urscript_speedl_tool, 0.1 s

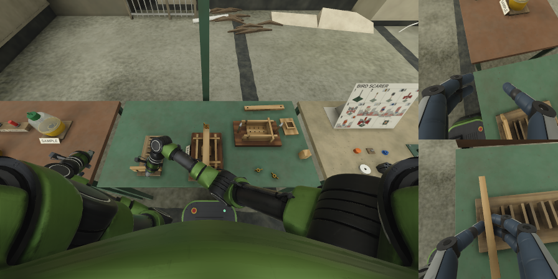R -341 794 245, -54 83 9, 4 -8 100, 6, tips 0 -12 144, 12 11 147, -12 12 146. L -556 633 205, -51 85 16, 31 0 95, 50, tips 0 34 145, 12 -33 146, -12 -33 147. Base. Head 0 62. Camera 875, 0 88 47, 100 0 0

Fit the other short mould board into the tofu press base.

speedl(in_tool([0.075, 0.048, -0.222, -0.09, -0.02, 0.15]), a=5) # right
rq_move(255) # right
set_thumb([0.000, 0.000, 0.000]) # right
set_index([0.000, 0.000, 0.000]) # right
set_middle([0.000, 0.000, 0.000]) # right
speedl(in_tool([0.000, 0.000, 0.000, 0.00, 0.00, 0.00]), a=5) # left
rq_move(154) # left
set_thumb([0.000, 0.000, 0.000]) # left
set_index([0.000, 0.000, 0.000]) # left
set_middle([0.000, 0.000, 0.000]) # left
set_base([0.000, 0.000, 0.00])
set_head([0.00, 0.00])
